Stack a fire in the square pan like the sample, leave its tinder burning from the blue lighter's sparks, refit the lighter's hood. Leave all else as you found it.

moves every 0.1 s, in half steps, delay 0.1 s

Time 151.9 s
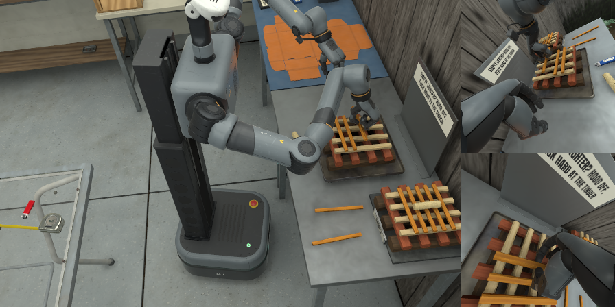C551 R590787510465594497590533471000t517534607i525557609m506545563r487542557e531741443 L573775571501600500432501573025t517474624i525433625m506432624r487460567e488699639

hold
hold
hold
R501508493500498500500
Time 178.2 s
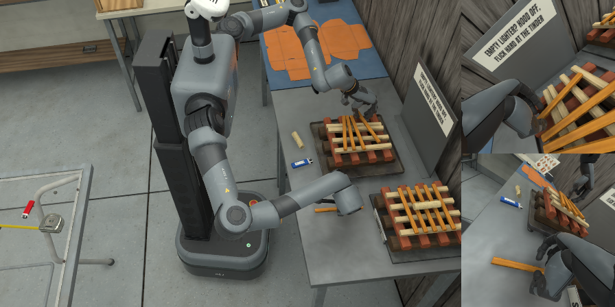C551 R567814444499600499533501594010t517528607i526565609m506544575r487540566e480746395 L597789526500600501400500492018t517471623i525436624m506436625r487460567e540728609

L498492501
L498484501
L500474500
L500468500
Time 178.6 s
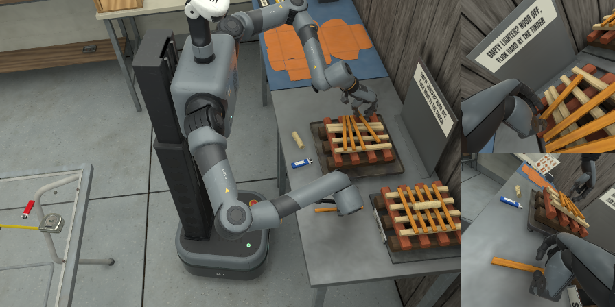C551 R567814444499600499533501594010t517528607i526565609m506544575r487540566e480746395 L597787526500600501400500492018t517471623i525436624m506436625r487460567e540727609

L499472498t500503500i500497500m500497500
L491484495t500509500i501491500m500491500
L485494491t500514500i501486500m500486500
L482498489t500517500i502483500m500484500e503492497
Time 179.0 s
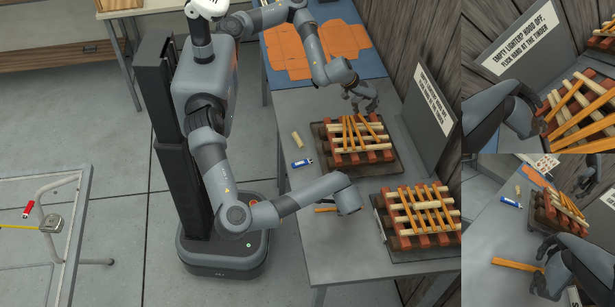C551 R567814444499600499533501594010t517528607i526565609m506544575r487540566e480746395 L596782526500600501400501492030t517476623i526430624m506430625r487460567e540725609

L481498487t500518500i502483500m500483500
L479498488t500518500i502483500m500483500
L480498490499500498500t500516500i502483500m500482499
L482500490t501516499i502484499m500482500
